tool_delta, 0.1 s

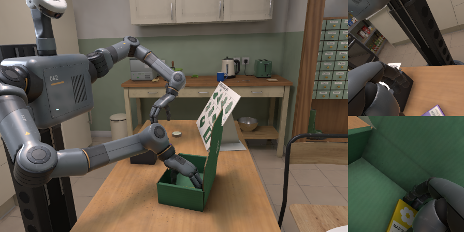R 26 502 754, 0 100 0, 94 0 -34, 72, tips 17 6 124, 28 96 126, 6 94 125, -16 90 121. L -77 390 1189, 0 100 0, 79 0 62, 75, tips 17 -1 123, 28 -93 125, 6 -93 125, -17 -93 121. Base. Camera 522, -1 30 95, 100 3 0

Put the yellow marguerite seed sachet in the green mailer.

R500500501500500500501t500499500i500501500m500501500r500501500 L499501525500500500499t500500500i500500500m500500500r500500500 B500500500
